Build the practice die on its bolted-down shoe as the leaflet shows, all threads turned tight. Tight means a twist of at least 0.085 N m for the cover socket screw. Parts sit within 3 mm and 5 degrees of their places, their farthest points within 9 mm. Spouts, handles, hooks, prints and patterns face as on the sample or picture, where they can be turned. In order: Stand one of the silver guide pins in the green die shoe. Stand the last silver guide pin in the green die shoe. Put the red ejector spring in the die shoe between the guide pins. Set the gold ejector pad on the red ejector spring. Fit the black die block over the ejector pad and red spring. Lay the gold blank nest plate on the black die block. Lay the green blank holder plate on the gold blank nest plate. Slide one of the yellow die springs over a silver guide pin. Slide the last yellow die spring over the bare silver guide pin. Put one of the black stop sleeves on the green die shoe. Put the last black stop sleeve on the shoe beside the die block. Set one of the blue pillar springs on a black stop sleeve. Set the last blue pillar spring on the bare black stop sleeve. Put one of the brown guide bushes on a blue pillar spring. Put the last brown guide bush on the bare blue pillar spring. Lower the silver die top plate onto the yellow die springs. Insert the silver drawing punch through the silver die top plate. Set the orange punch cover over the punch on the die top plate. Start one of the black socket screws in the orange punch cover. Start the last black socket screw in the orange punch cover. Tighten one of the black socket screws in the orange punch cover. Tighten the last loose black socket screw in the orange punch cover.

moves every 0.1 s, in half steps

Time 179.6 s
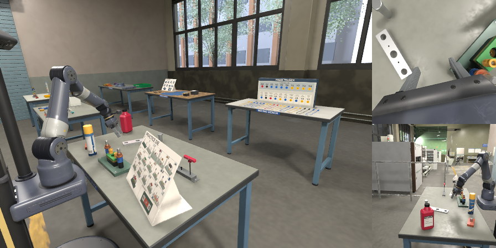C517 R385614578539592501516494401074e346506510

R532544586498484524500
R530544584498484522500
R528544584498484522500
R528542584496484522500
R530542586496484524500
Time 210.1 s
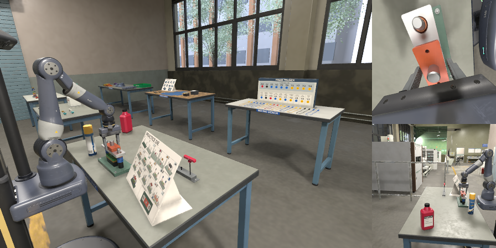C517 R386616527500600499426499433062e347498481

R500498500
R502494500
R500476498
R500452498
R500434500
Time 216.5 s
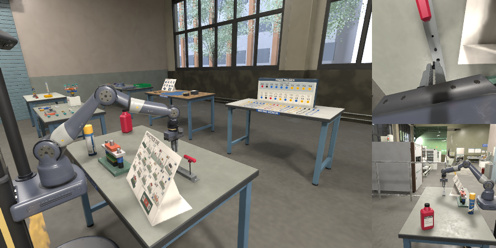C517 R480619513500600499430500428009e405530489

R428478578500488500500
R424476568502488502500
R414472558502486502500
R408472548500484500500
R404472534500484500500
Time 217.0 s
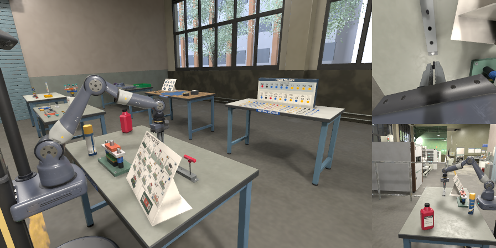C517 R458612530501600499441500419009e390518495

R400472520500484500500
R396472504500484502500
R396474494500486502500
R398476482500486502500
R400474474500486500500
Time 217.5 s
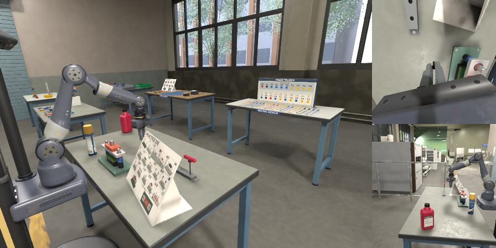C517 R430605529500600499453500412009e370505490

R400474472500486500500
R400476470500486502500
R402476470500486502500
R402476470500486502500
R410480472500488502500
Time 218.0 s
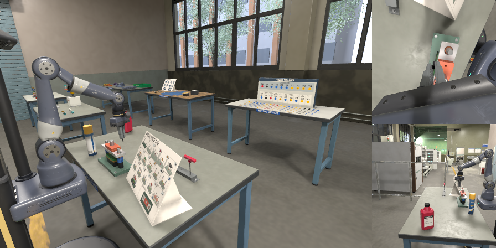C517 R402599522501600500465500406009e347497477

R426490478500490502500
R452506486500494502500
R476518492500496500500
R492518496
R498510498
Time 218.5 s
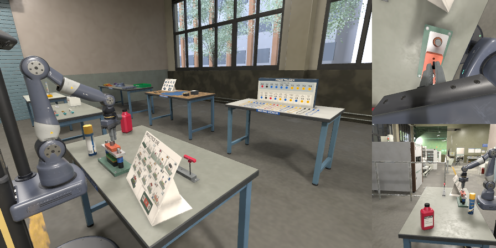C517 R393601519500600500469500405009e340496471

R500504500
hold
hold
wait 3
R502502498
R504502498
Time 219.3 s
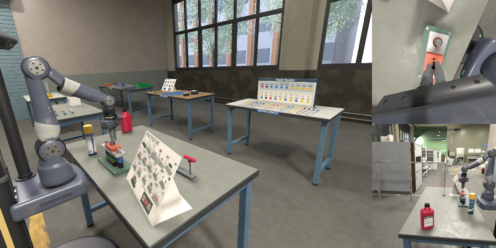C517 R393601519500600500469500405009e340496472

R502500498
hold
hold
R500510498
R500520498500500502500
R500520498
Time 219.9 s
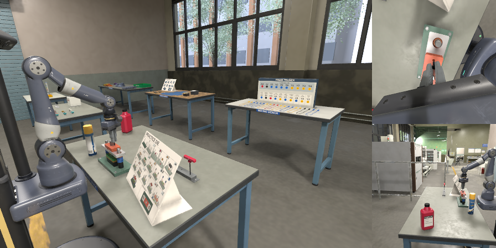C517 R393604519500600500469500405009e342496473

R500512500
R500508500
R500508500
hold
hold
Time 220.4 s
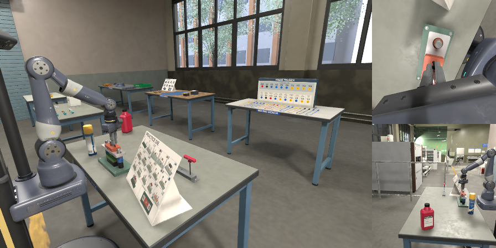C517 R393606519500600500469500405009e343497474

hold
R502510498
R502522498
R500522498
R500514500
R500510500
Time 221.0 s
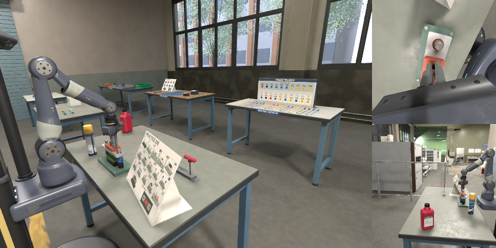C517 R394610519500600500469500405009e345497476

R500508498
hold
hold
R500502498500542500500
R500502498500586500500
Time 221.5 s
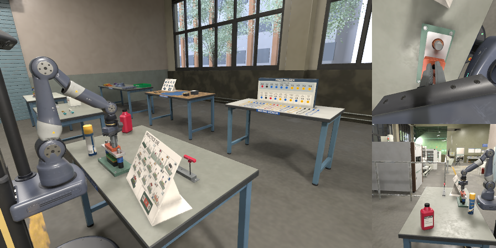C517 R394611519499600500458499409009e346497476

R500502498500604500500
R500502498500606500500
R500502498500604500500
R500502498500602500500
R500502498500604500500
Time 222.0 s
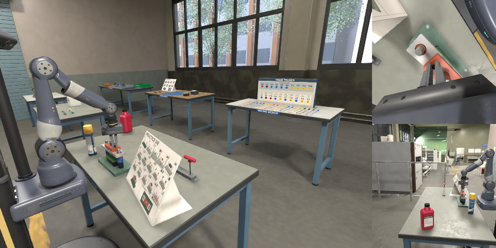C517 R394611519500600500401500483009e346497476

R500502498500604500500
R500502498500606500500
R500502498498604500500
R500502498498602500500
R500502498500602500500
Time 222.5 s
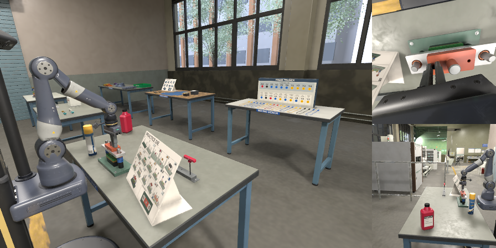C517 R393611519500600500429500571009e346497476

R500502498500606500500
R500502498500606500500
R500500498500604500500
R500500498500604500500
R500500498500604500500
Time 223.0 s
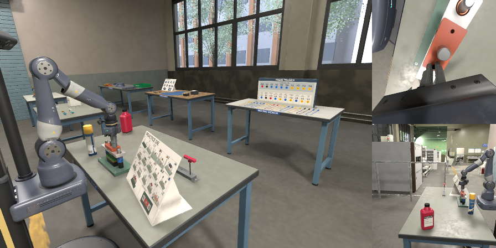C517 R393611519500600500519500598009e346497476

R500500498500602500500
R500500498500604500500
R500500498500606500500
R500500498500604500500
R500500498500604500500
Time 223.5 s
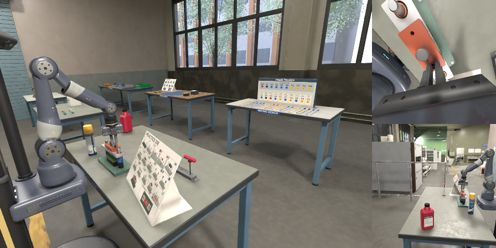C517 R393611519500600499592500539009e346497476

R500500498500602500500
R500500498500602500500
R500500498500602500500
R500500498500598500500
R500500498500562500500
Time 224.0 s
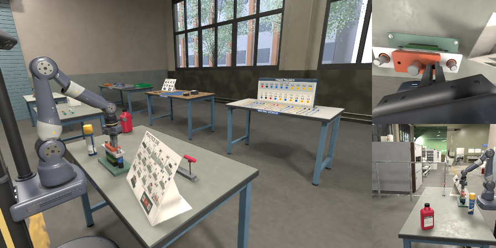C517 R393611519500600500586500449009e346497476

hold
hold
hold
hold
R500500498500500500510
R500500498500500500507
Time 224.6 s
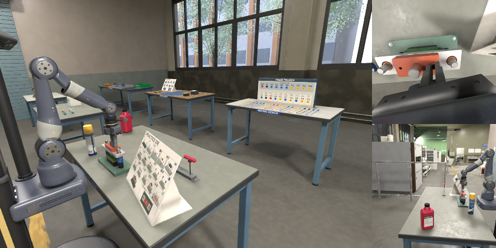C517 R393611519500600500581500441014e346497476

hold
R500500500
R500500500500492500500
R500500500500456500500
R500500500500418500500
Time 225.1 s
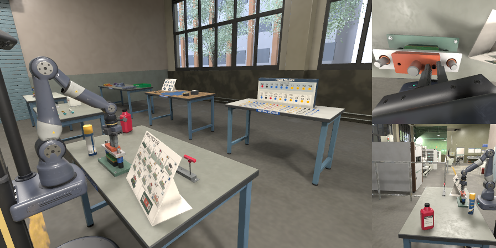C517 R393611519500600500592500460016e346497476

R500500498500400500500
R500500498500396500500
R502500498500396500500
R500500500500394500500
R500500500500396500500
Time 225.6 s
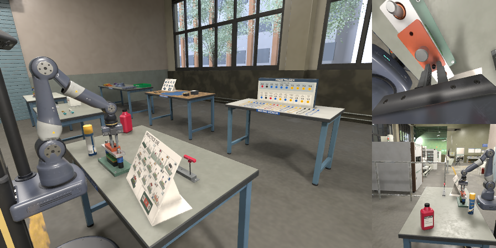C517 R393611519500600500584500554016e346497476

R500500498500396500500
R502500498500396500500
R500500500500396500500
R500500500500396500500
R500500498500394500500
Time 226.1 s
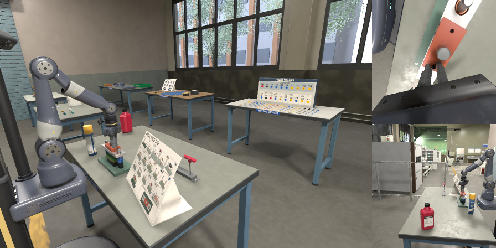C517 R394611519500600500502500600016e346497476

R500500498500396500500
R500500500500396500500
R500500500500396500500
R502500500500394500500
R502500498500396500500
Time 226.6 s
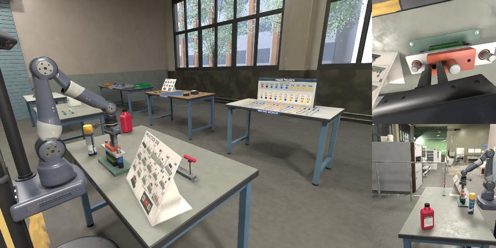C517 R394611519500600500418500557016e346497476

R500500498500396500500
R500500500500396500500
R500496500500402500500
R502476500500438500500
R506454500500476500500
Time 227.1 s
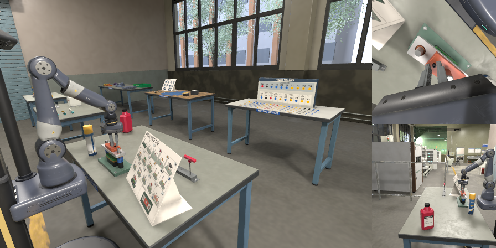C517 R394608519500600500401500485016e345497475

R530444502500486500500
R558444506500480500504
R584470512500474500500
R598498514500468500500
R602514514500466500500
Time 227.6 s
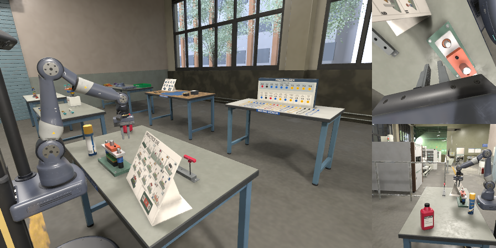C517 R413600522499600500407499462020e351498479

R600516514500466500500
R602516514500466500500
R602514512500466498500
R600514512500466498500
R600514510500466498500
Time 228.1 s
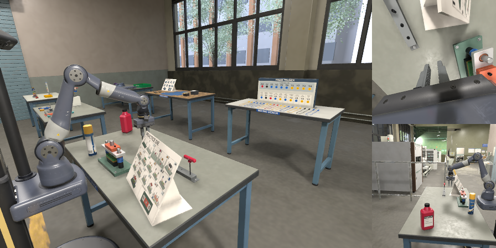C517 R441604525499600499424499435020e373506489

R602516498502464498500
R600514484502464500500
R594514466500466500500
R588514452500466498500
R582518442500468498500
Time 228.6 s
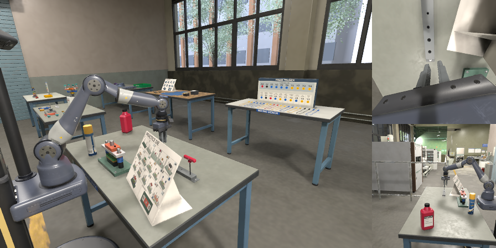C517 R467609517499600500450499414020e392518490

R578528440500470498500
R566546446500474498500
R556562454500478498500
R538568470500484500500
R520566482500490500500
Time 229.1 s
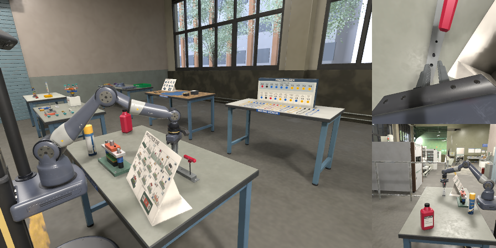C517 R482624505499600499468499405020e406531487

R508550492
R502534496
R498520498
R498510500
hold
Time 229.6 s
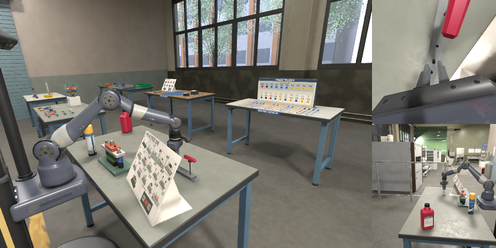C517 R483631505499600499469499405020e409535487

hold
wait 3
R496496498
hold
R496498500
hold
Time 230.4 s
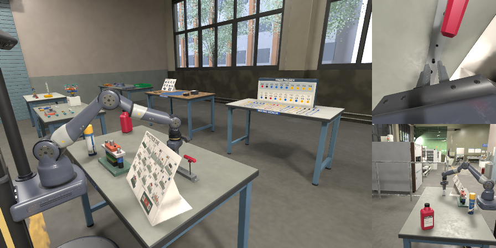C517 R482631505499600499469499405020e409534487

hold
R500512498
R502524498502500498500
R500530500
R498524500
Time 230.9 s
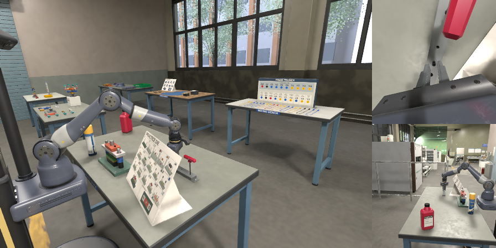C517 R483636505500600500469500405020e410536487

R498516500
R498508498
R498502498
hold
R500498500500500500480
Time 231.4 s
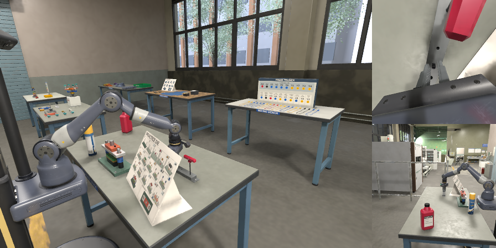C517 R483638505500600500469500405020e411537487

hold
hold
hold
R498494498
R498476498
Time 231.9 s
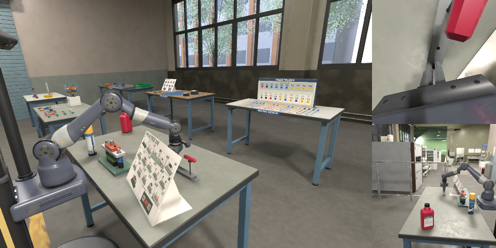C517 R483638505500600500469500405008e411537487

R496452498
R494430502
R488424508
R464438530
R436456552
